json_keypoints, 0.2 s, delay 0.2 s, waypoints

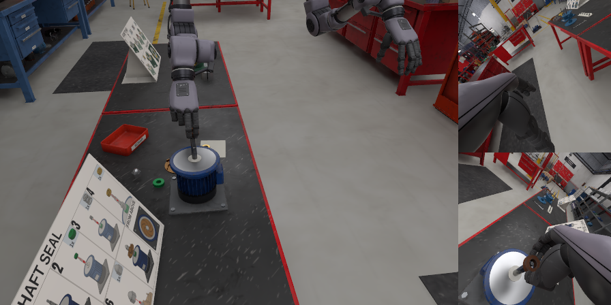R 539 -327 1040, -1 0 -100, 98 -20 0, 30, tips 14 24 124, 22 69 125, 5 69 125, -12 41 57, -27 39 52. L 532 326 1150, 0 0 -100, -100 0 0, 96, tips 15 12 123, 26 -105 124, 5 -106 125, -16 -106 122, -40 -102 103. Base. Camera 1353 -480 1520, -79 25 -56, 31 95 -1
{"right": {"points": [539.2, -326.3, 1160.0, 514.1, -321.9, 1040.1, 563.1, -331.8, 1039.9], "thumb": [14.3, 24.2, 123.8], "index": [22.5, 69.3, 125.1], "middle": [5.0, 69.3, 125.0], "ring": [-11.6, 41.5, 56.6], "little": [-27.5, 39.1, 52.0]}, "left": {"points": [532.0, 325.6, 1269.9, 474.0, 325.5, 1149.9, 590.0, 325.5, 1149.9], "thumb": [15.0, 12.0, 123.1], "index": [25.9, -105.4, 124.4], "middle": [5.0, -106.2, 125.3], "ring": [-16.1, -106.4, 121.7], "little": [-39.7, -102.0, 103.2]}, "base": [0.0, 0.0, 0.000]}

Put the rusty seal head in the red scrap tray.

{"right": {"points": [513.2, -340.4, 1182.9, 494.5, -337.1, 1063.0, 530.2, -344.4, 1062.8], "thumb": [18.3, 52.5, 114.2], "index": [21.6, 52.4, 120.2], "middle": [5.0, 54.7, 119.3], "ring": [-11.5, 41.5, 56.4], "little": [-27.3, 39.2, 51.8]}, "left": {"points": [532.0, 325.6, 1268.7, 474.1, 325.5, 1148.6, 590.1, 325.6, 1148.7]}, "base": [0.1, -0.2, 0.000]}
